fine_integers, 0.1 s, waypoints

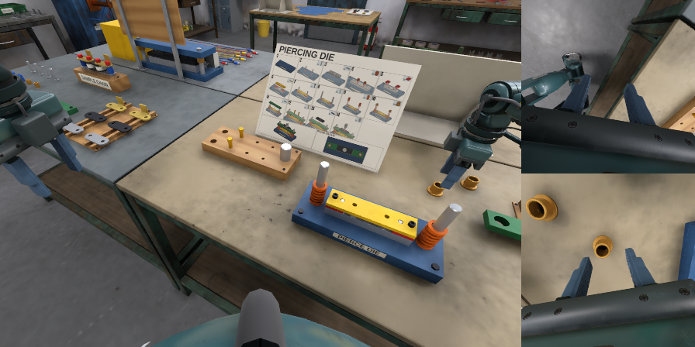R 542 -470 67, 0 1 -100, -87 49 1, 51. L 391 330 213, -1 0 -100, 96 -27 -1, 51. Base. Head 0 43. Camera 113 0 479, 73 0 -68, 0 -100 0
54172,-47044,6688,-15901,27080,154,5060,39064,33014,21294,-24993,-18958,75,5087,0,0,0,-7,7517

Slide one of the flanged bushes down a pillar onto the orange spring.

54894,-47559,5883,-16051,27013,14,5060,39064,32988,21276,-24903,-19076,48,5087,0,-2,-2,60,7512
